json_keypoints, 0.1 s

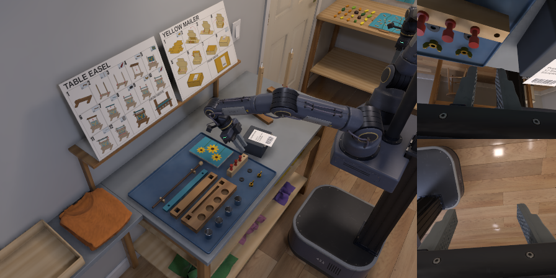R 127 -468 282, 0 0 -100, 0 -100 0, 76. L 468 405 113, -59 -19 -79, 28 -96 2, 23. Base. Camera -71 1332 1159, 45 -57 -69, -78 -62 0
{"right": {"points": [127.1, -467.9, 402.5, 127.5, -419.8, 282.6, 127.4, -515.7, 282.4]}, "left": {"points": [538.5, 428.0, 208.0, 474.3, 384.3, 114.0, 462.2, 425.9, 113.0]}, "base": [0.0, 0.0, 0.000]}

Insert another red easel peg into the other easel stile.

{"right": {"points": [127.1, -468.1, 402.4, 127.4, -420.0, 282.5, 127.3, -515.9, 282.3]}, "left": {"points": [542.4, 445.1, 199.6, 472.3, 400.9, 110.2, 459.7, 442.3, 110.1]}, "base": [0.0, -0.3, 0.000]}
